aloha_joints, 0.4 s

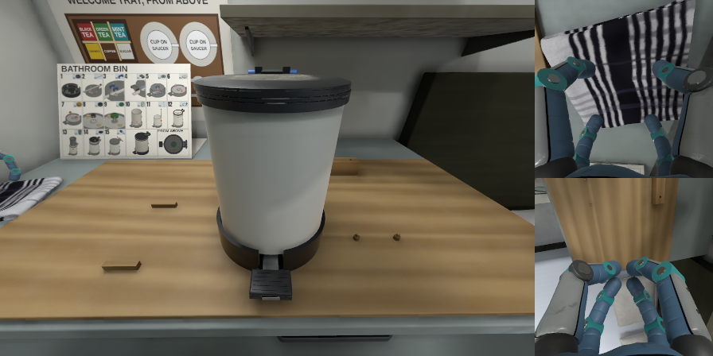R joints 88 70 -48 110 102 -107 113, 424 -267 387, 20 1 -98, 63 -77 12, 13, tips 0 -13 123, 13 0 123, 0 13 123, -13 0 123. L joints 72 71 -102 53 -63 63 131, 493 594 55, 0 0 -100, -77 63 0, 76, tips 0 45 123, 45 0 123, 0 -44 123, -44 0 123. Torso joints 516. Base. Head 0 32. Camera 166 0 273, 85 0 -52, 0 -100 0
[1.252, 1.235, -1.782, 0.931, -1.098, 1.101, 2.284, 0.60, 0.000, 0.045, 0.123, 0.045, 0.000, 0.123, 0.000, -0.044, 0.123, -0.044, 0.000, 0.123, 1.544, 1.221, -0.835, 1.913, 1.786, -1.869, 1.964, 0.10, 0.000, -0.013, 0.123, 0.013, 0.000, 0.123, 0.000, 0.013, 0.123, -0.013, 0.000, 0.123, 0.516, 0.000, 0.000, 0.000, 0.000, 0.550]

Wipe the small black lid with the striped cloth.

[1.176, 1.155, -1.766, 0.827, -1.073, 1.063, 2.240, 0.60, 0.000, 0.045, 0.123, 0.045, 0.000, 0.123, 0.000, -0.045, 0.123, -0.044, 0.000, 0.123, 1.544, 1.221, -0.835, 1.913, 1.786, -1.869, 1.964, 0.10, 0.000, -0.014, 0.122, 0.013, 0.000, 0.123, 0.000, 0.013, 0.123, -0.013, 0.000, 0.123, 0.516, 0.000, 0.000, 0.000, 0.000, 0.550]
